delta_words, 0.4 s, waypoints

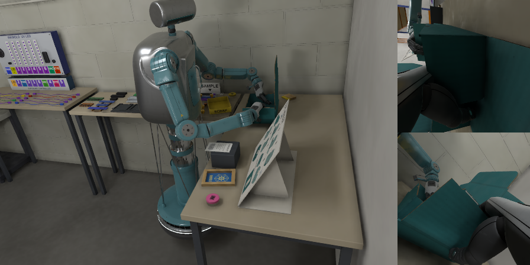R 241 729 1469, 38 76 53, 44 -65 62, 31, tips 14 23 125, 21 69 126, 4 70 125. L 344 795 1770, 63 73 -26, 33 5 94, 1, tips 14 -35 125, 21 -47 125, 4 -53 124. Base. Camera 811, -6 47 88, 99 12 0

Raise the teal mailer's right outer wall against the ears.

R right 2 down 1 away 1 tipaway 0 close 4t503503500 L left 2 down 15 near 1 tipnear 1 cw 1 tipright 2 close 1t502488497i500503499m500500500 B500500500
